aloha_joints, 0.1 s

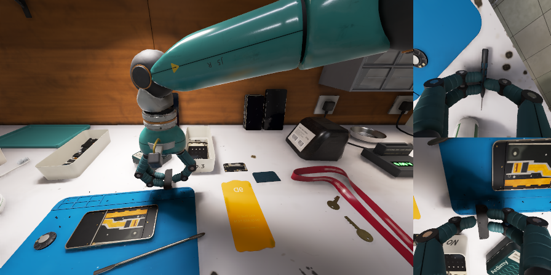R joints 89 12 -83 65 -99 74 155, 465 86 784, 0 3 -100, -12 99 3, 16, tips 0 -18 129, 12 15 131, -12 16 131. L joints 55 91 -82 124 -113 52 -166, 298 374 756, 2 -1 -100, -76 65 -2, 2, tips 0 12 130, 12 -8 131, -12 -8 131. Torso joints 470. Base. Head -1 29. Camera 199 -1 1047, 88 -1 -48, -1 -100 0
[0.954, 1.592, -1.440, 2.167, -1.972, 0.914, -2.892, 0.02, 0.000, 0.012, 0.130, 0.012, -0.008, 0.131, -0.012, -0.008, 0.131, 1.548, 0.216, -1.452, 1.142, -1.726, 1.298, 2.703, 0.13, 0.000, -0.018, 0.129, 0.012, 0.015, 0.131, -0.012, 0.016, 0.131, 0.470, 0.000, 0.000, 0.000, -0.010, 0.498]

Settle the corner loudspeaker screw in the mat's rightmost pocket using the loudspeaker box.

[0.954, 1.592, -1.440, 2.167, -1.972, 0.914, -2.892, 0.00, 0.000, 0.007, 0.127, 0.012, -0.003, 0.128, -0.012, -0.003, 0.128, 1.548, 0.217, -1.452, 1.142, -1.726, 1.298, 2.703, 0.10, 0.000, -0.015, 0.128, 0.012, 0.012, 0.129, -0.012, 0.014, 0.131, 0.470, 0.000, 0.000, 0.000, -0.010, 0.495]
